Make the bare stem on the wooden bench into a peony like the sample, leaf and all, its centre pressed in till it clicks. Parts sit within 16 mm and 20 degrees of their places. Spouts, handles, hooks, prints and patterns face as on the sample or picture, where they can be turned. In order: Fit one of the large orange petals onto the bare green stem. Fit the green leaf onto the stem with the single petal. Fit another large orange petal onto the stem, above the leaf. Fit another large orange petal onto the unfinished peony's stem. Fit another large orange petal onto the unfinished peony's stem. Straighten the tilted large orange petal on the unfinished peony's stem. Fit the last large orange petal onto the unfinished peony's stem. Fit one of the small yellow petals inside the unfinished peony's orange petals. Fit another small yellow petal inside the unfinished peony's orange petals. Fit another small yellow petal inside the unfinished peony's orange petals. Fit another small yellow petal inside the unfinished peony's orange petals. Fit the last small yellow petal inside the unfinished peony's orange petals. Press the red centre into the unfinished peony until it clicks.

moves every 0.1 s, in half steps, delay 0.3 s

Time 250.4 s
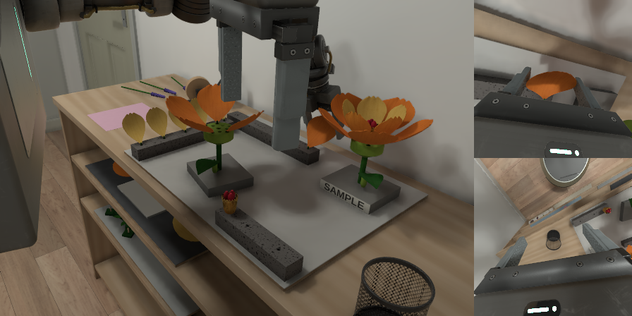C528 R503534334500600500462500593110e509456271 L556603479530595504563483424082e476518468

L500496500
hold
L500498500500500500497
hold
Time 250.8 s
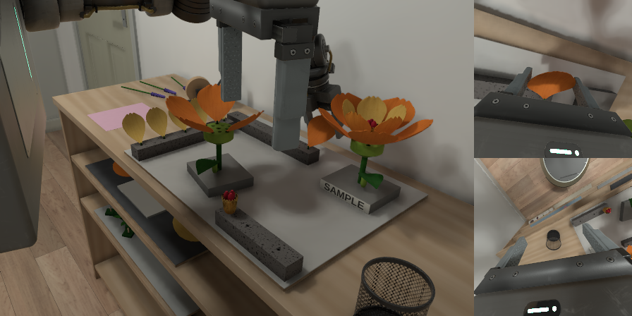C528 R503534334500600500462500593110e509456271 L556603479529595504563483424078e476518468

hold
L500500500500500500497
hold
hold
hold
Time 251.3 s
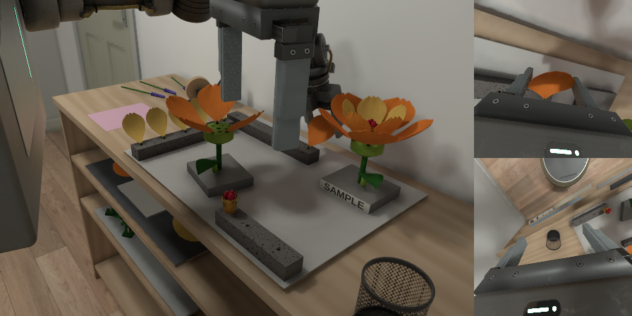C528 R503534334500600500462500593110e509456271 L556603479529596504563483424075e476518468

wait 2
L500488500
L500472500
L500456500
L492448496
L470436485502502499500
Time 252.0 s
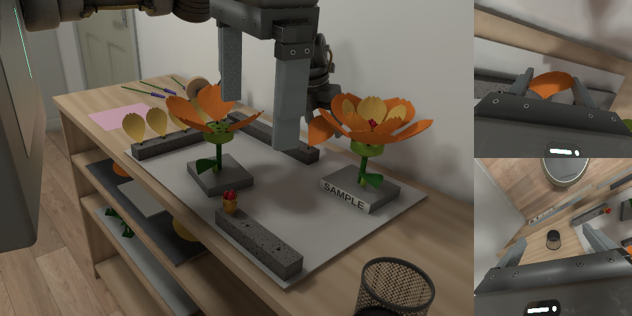C528 R503534334500600500462500593110e509456271 L556602479529595504563483424073e476516468

L440426474503506497500
L412428458504514494500
L392434450506518492500
L382440443508520491500
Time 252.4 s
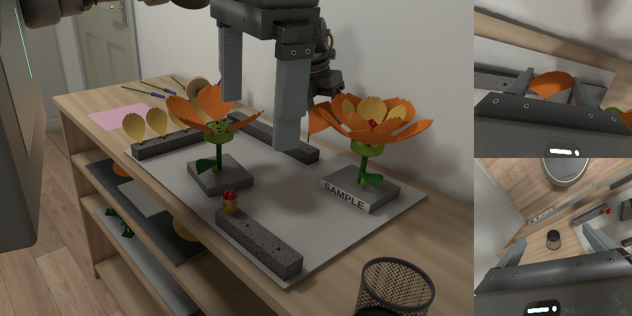C528 R503534334500600500462500593110e509456271 L554593478530595504563484424073e473510472

L378440440508520491500
L380444439506520494500
L387446441507516496500
L404464452506510498500
